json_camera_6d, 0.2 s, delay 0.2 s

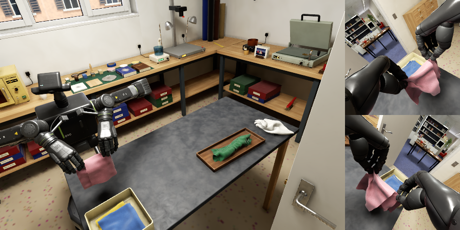R -379 209 838, 33 79 51, 76 9 -64, 0, tips 19 40 123, 22 55 126, 5 53 125, -13 48 122, -27 50 110. L -291 165 888, 1 95 32, -29 -30 91, 0, tips 14 -39 124, 21 -52 126, 4 -54 126, -12 -47 122, -28 -49 109. Base. Camera 823, -8 -84 -54
{"right": {"position": [-0.379, 0.209, 0.838], "rotation": [0.554, -0.600, 0.577, 0.764, 0.091, -0.639], "gripper": 0.000, "thumb": [0.019, 0.040, 0.123], "index": [0.022, 0.055, 0.126], "middle": [0.005, 0.053, 0.125], "ring": [-0.013, 0.048, 0.122], "little": [-0.027, 0.050, 0.110]}, "left": {"position": [-0.291, 0.165, 0.888], "rotation": [-0.956, 0.098, -0.278, -0.294, -0.300, 0.907], "gripper": 0.000, "thumb": [0.014, -0.039, 0.124], "index": [0.021, -0.052, 0.126], "middle": [0.004, -0.054, 0.126], "ring": [-0.012, -0.047, 0.122], "little": [-0.028, -0.049, 0.109]}, "base": [0.000, 0.000, 0.000]}

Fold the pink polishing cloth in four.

{"right": {"position": [-0.380, 0.210, 0.838], "rotation": [0.554, -0.601, 0.576, 0.764, 0.091, -0.639], "gripper": 0.000, "thumb": [0.019, 0.070, 0.107], "index": [0.019, 0.035, 0.117], "middle": [0.005, 0.044, 0.120], "ring": [-0.013, 0.048, 0.122], "little": [-0.027, 0.050, 0.110]}, "left": {"position": [-0.292, 0.165, 0.887], "rotation": [-0.956, 0.099, -0.277, -0.294, -0.300, 0.907], "gripper": 0.000, "thumb": [0.017, -0.056, 0.118], "index": [0.020, -0.042, 0.122], "middle": [0.004, -0.047, 0.123], "ring": [-0.012, -0.047, 0.122], "little": [-0.028, -0.049, 0.109]}, "base": [0.000, 0.000, 0.000]}
